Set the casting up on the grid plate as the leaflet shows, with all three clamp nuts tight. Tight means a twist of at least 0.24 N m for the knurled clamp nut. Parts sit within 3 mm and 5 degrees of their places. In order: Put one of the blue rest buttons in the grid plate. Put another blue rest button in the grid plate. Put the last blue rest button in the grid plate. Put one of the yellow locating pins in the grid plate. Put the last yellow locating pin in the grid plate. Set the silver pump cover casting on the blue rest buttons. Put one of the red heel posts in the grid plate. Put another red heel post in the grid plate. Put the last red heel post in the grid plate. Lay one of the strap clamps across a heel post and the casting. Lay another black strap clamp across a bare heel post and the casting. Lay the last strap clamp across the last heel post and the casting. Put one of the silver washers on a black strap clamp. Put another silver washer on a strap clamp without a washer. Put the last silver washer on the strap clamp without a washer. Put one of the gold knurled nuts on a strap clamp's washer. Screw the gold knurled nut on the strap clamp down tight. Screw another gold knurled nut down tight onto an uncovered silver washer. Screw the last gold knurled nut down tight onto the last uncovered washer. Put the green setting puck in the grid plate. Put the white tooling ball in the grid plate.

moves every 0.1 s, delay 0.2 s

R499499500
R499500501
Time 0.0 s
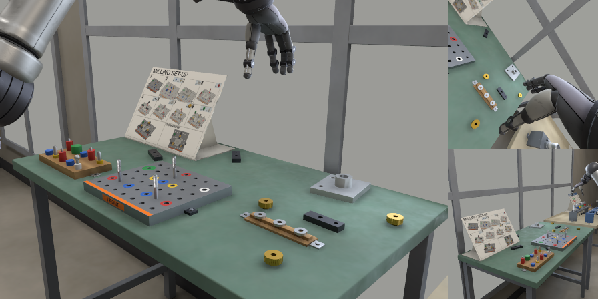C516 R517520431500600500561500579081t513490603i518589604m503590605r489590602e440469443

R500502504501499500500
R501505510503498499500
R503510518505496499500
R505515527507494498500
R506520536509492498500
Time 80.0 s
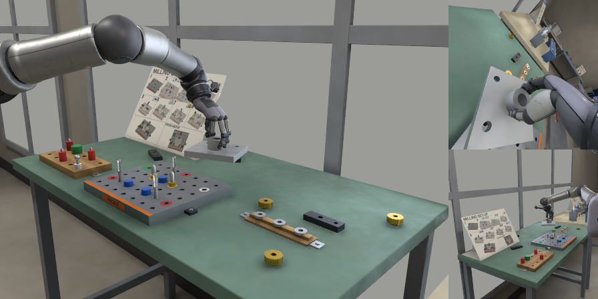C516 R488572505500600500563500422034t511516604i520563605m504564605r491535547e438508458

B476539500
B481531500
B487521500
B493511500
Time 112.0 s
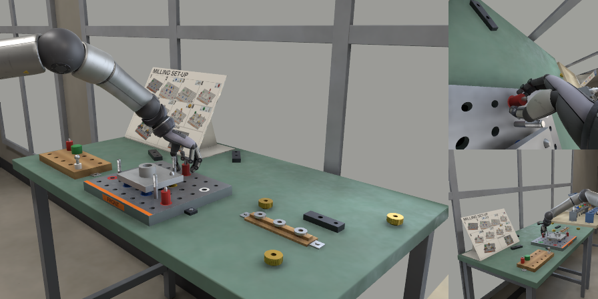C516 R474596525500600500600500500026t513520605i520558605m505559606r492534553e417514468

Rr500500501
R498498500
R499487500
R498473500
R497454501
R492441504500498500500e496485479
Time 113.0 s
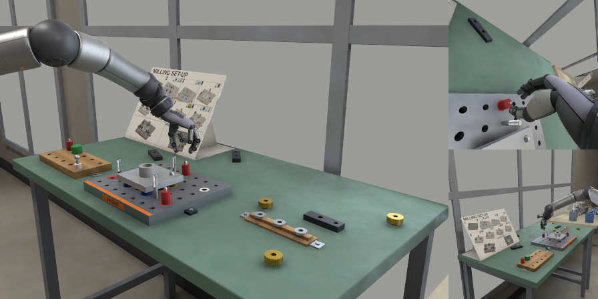C516 R471578527500600500600500503026t513520605i520558605m505559606r492534555e415508461

R438490537499482500500
R436496539500482500500
R435498539500481500500
R435499539500482500500
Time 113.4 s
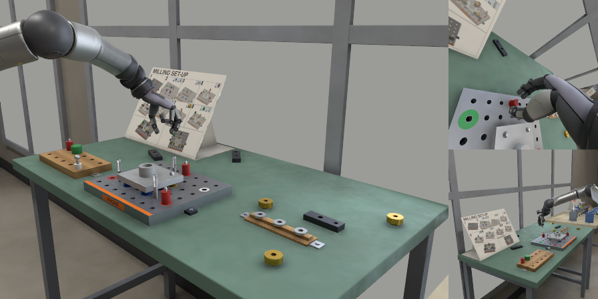C516 R454571537500600500598500519027t513519605i520559605m506560606r492534555e414504462

R434499538500481500500
R434499538500481501500e495490529
R434500538500481501500
R435500539500482501500
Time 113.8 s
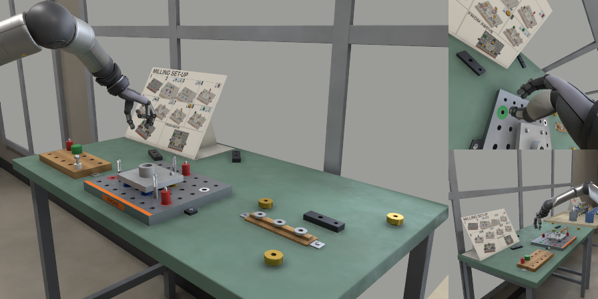C516 R432570551501600500591500541028t513519605i520559605m506560606r492534555e413499470

R435500539500482500500
R434499539500481500500
R434499538500481500500
R434499538500481500500
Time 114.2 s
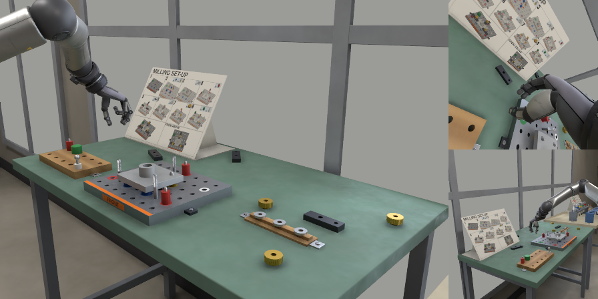C516 R414570562500600500583500556028t513519605i520559605m506560606r492534555e410496482

R435500538501481501500e481497542
R435500539501482501500e479500542
R435503539501482501500e478503542
R436508537500482500500e475506544
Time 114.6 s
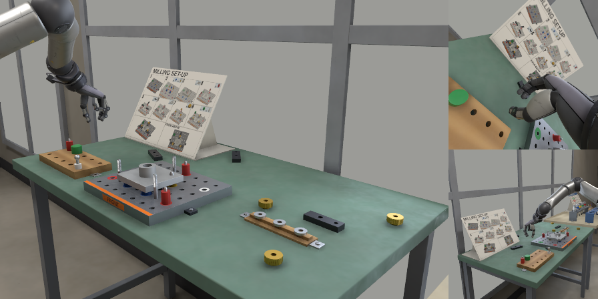C516 R392570576500600500568500573028t513519605i520559605m506560606r492534555e404494495

R444523532500484500500
R455538526500487500500
R471545516
R484541509501495500500
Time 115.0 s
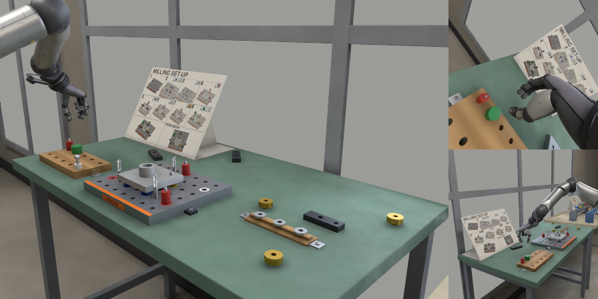C516 R376574585500600500555500583028t513519605i520559605m506560606r492534555e397497509

R493528503
R497515500
R498506499500500500500
hold
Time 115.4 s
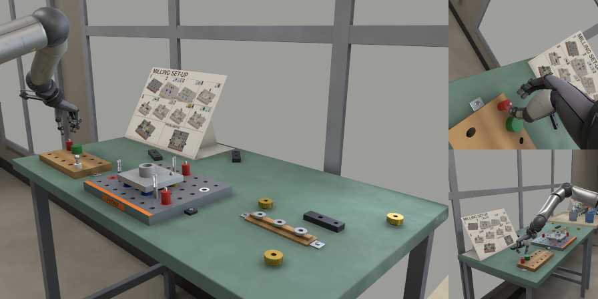C516 R371587589500600500551500586028t513519605i520559605m506560606r492534555e394503514

hold
hold
R500508499
R500517499t500501500m500499500
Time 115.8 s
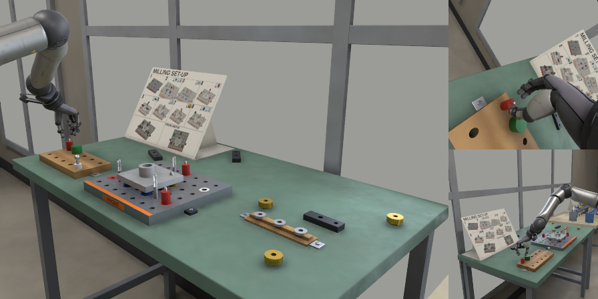C516 R370587589500600500551500586028t513519605i520559605m506560606r492534555e394503515

R500524499t500505499i500498500m500497499
R500525500t500501500m500498500
R500517500t500505499m500497499
R500510499t500499500m499500500
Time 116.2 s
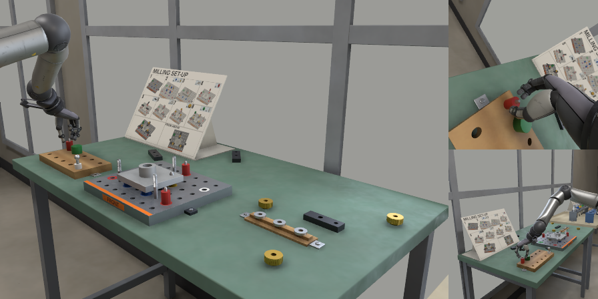C516 R371593589500600500551500586023t513522604i520558605m506558605r492534555e394507516

Rm499500500
Ri500497500m500496500
Ri500496500
Ri500496500m501495500
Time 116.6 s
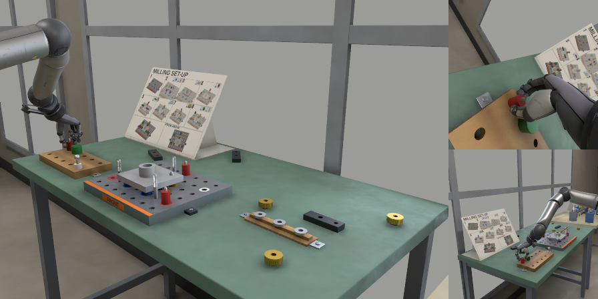C516 R371596588500600500551500586023t513521604i520557605m505557605r492534555e394508517

Rt500499500i500495500m500495500
Ri500495500m500495500
Rt500501500i500499500m500499500
Rt500507499i500498499m500498498r500500499
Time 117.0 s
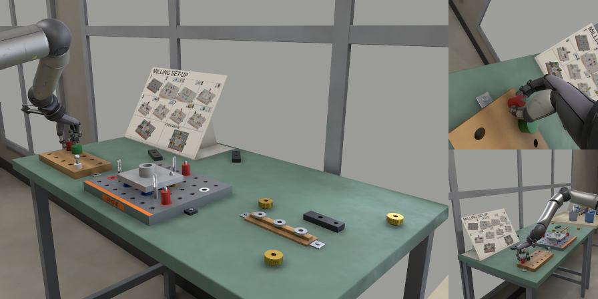C516 R371596589500600500551500586019t513521604i520552606m505552606r492534555e394508517

Rt501513497i499496498m500496497r500500497
Rt501514497i499494498m499494497
Rt501513497i499493498m499493498
Rr500500498
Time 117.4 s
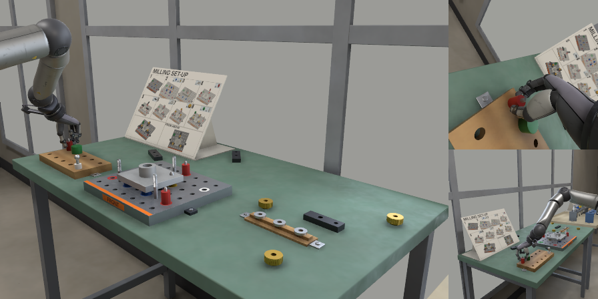C516 R371596588500600500551500586016t513524604i520552605m505552605r492534553e394508517

R499499500r500500498
Rm500493497r500500498
hold
Rr500500498
R499498500
R499491500
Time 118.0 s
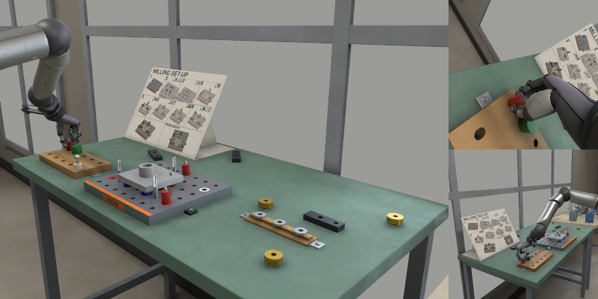C516 R371596588500600500551500586015t513523604i520552605m505551605r492534550e394508517

R499482500r500501498
R500471498e504485490
R503463494e508481484
R512458483e515476472
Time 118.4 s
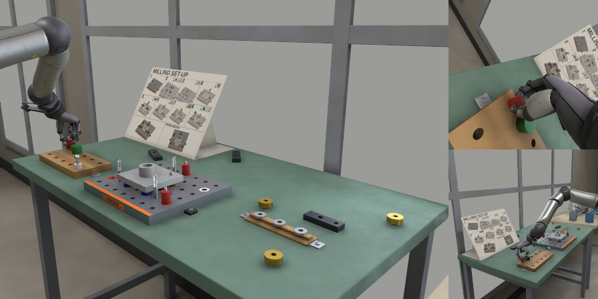C516 R371592589500600500551500586015t513523604i520551605m505551605r492535548e394506516

R522457470t500513496r500501499
R532465457
R539474448
R542485444
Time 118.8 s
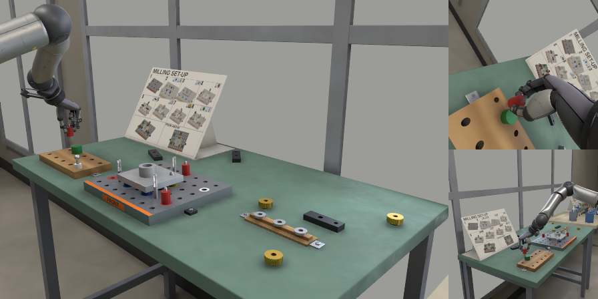C516 R377580581500600500551500586015t513524604i520551605m505551605r492536547e400498505

R544492442
R544497441e528508426
R543498441
R543499441
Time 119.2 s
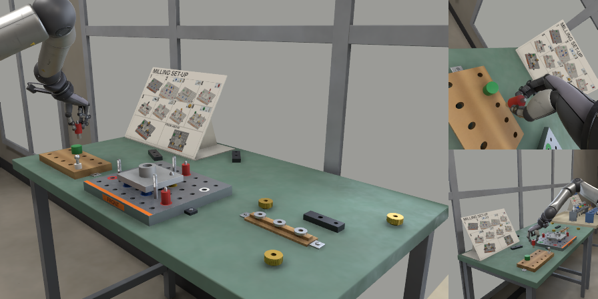C516 R390576564500600500551500586015t512523604i520551605m505551605r492536546e409496484

R543499441
R543500441
R543501442e498569408
R539504446e488597414
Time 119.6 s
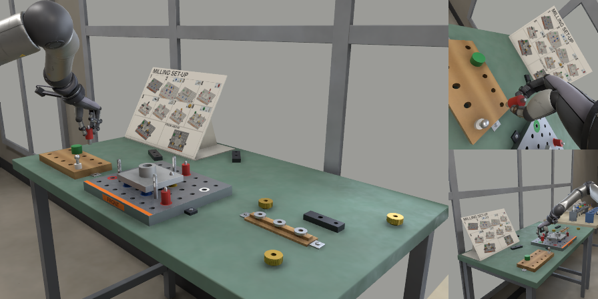C516 R404576545500600501551499586015t512523604i520551605m505551605r492536546e414504457

R536507450e476610428
R533515453499499500500
R534525454
R529532460
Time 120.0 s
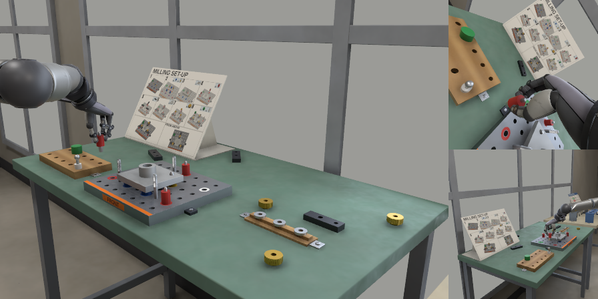C516 R416577529500600501550499586015t512523604i520551605m505551605r492536546e409534433

R520535472
R511528485
R504517495
R501508499
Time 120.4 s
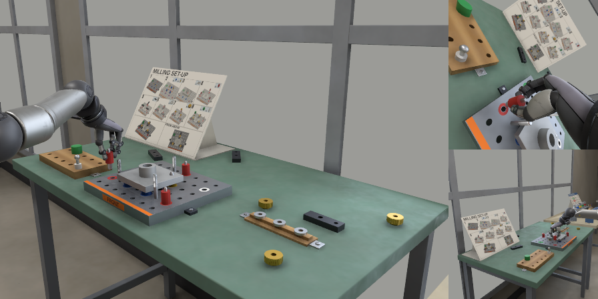C516 R424588519500600500550500586015t512523604i520551605m505551605r492536546e399548425

hold
R499500500
hold
hold
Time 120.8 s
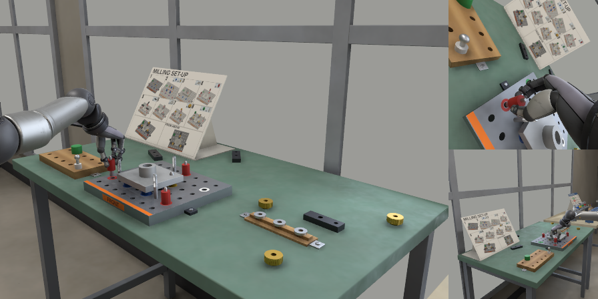C516 R424589518500600500550500586015t512523604i520551605m505551605r492536546e399549424

R499500501
R500502501
R500504501
R500506501
R500506501e498504500
R500507501t502513496
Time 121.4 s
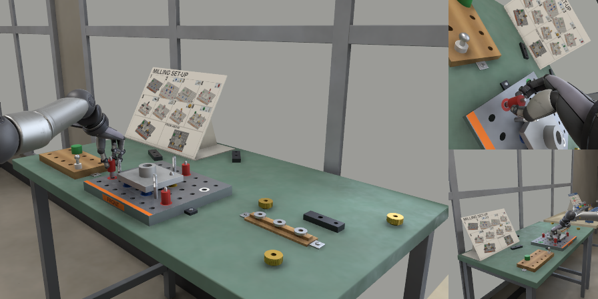C516 R424590518500600500550500586015t512523604i520551605m505551605r492536546e399549424

R500507501
R500507501
R499507501
R499507501
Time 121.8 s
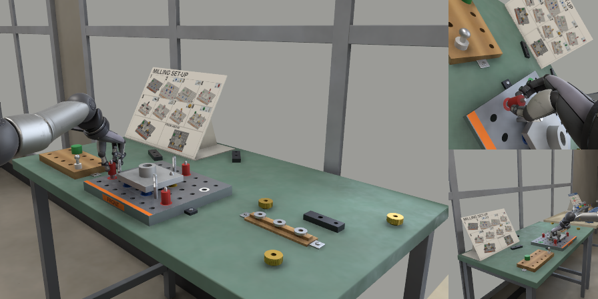C516 R425593519500600500550500586015t513524604i520551605m505551605r492536546e398550425

R499507500
hold
hold
hold
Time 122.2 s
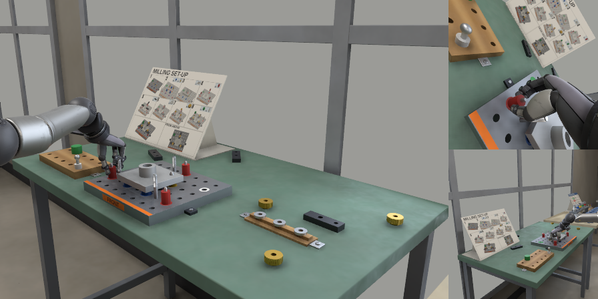C516 R425595519500600500550500586015t513524604i520551605m505551605r492536546e398550425

Rt501510497i499494498m500495498
R499501501t500503499i499498499m500498499
Rt500499500i500501500m500501500
Rt500498500i500502500m500502500
Rt500497500i500504500m500503500
Rt500497500m500503500
Ri500503500m500503500
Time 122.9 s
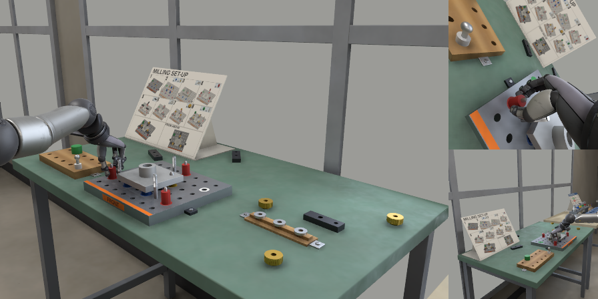C516 R424596519500600500550500586021t513521604i520554605m505554605r492536546e398550425

Rt500500501i500503500m500504500r500499504
Rt500501500r500499505
Rt500501500i500502500r500499506
Rr500499505
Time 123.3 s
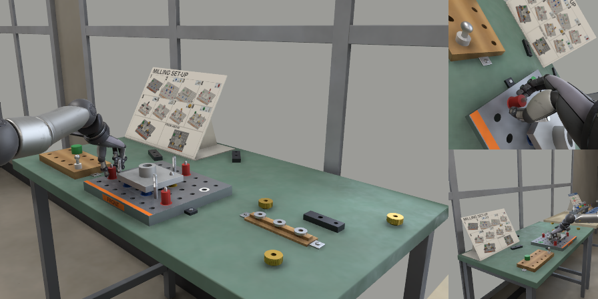C516 R424596519500600500550500586025t513520604i520558605m505558605r492535549e398550425

Rr500499504
hold
hold
Rr500500501
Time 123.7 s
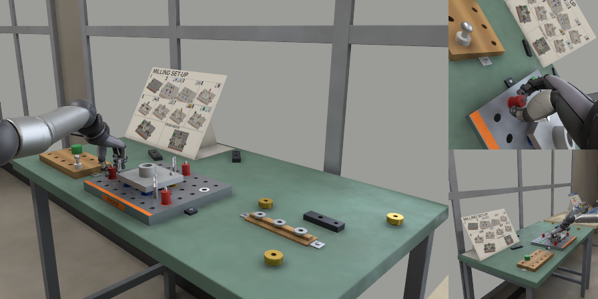C516 R424596519500600500550500586025t513520604i520559605m505558605r492534555e398550425

hold
R500499501
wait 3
R499487501t500499500m500501500
R499472501
R500452503e506493503
R500440506500501500500e511488508
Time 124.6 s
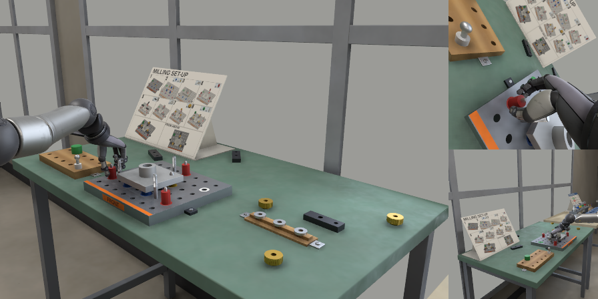C516 R425594519500600500550500586026t513520604i520559605m505559605r492534556e399549425

R504437518500505500500e524469518
R507444533500509500500t500496500i500505500m500505500e535441529
R512459550500514500500t500495500e541410547
R515475562500517500500i500505500e535394565
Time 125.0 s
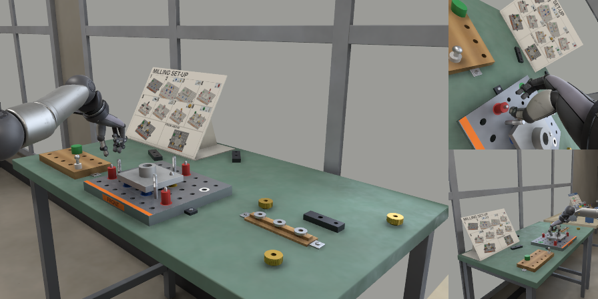C516 R425577521500600500552500585027t513519604i520559605m505559605r492534556e405541429

R517488568500519500500e523398580
R518495572500520500500e511418591
R517498575501520500500
R516500576501519500500
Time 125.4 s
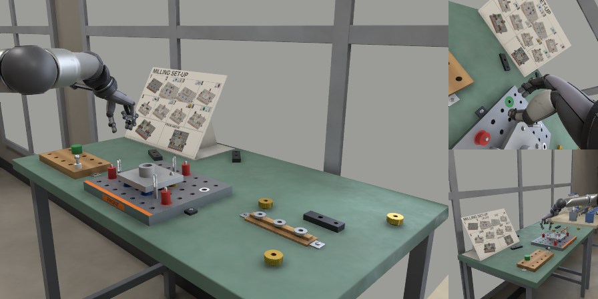C516 R431569539500600499567501574037t512515604i520564605m505564605r492534556e414510451

R515501576501519500500
R516502575501519499500
R516507573501519499500
R515516568501519499500
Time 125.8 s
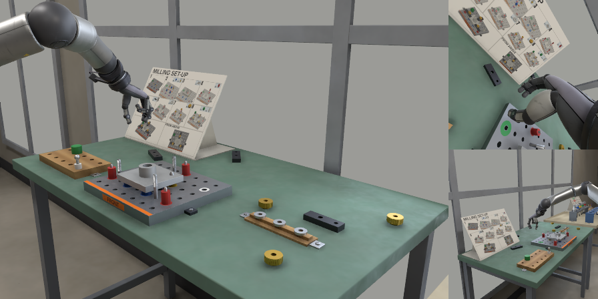C516 R437568562499600499581501559037t512515604i520564605m505564605r492534556e412500480

R511533556501515500500
R508550541501511500500
R505563523501507500500
R503568510
